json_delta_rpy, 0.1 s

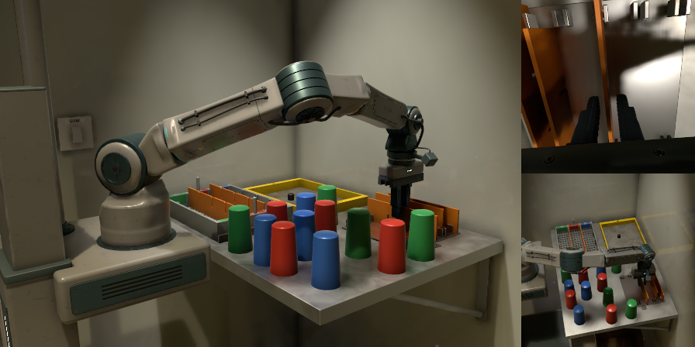R 655 -199 51, 0 0 -100, -100 -1 0, 19. Base. Camera -288 -1002 413, 54 81 -21, 83 -56 -3

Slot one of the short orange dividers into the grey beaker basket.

{}
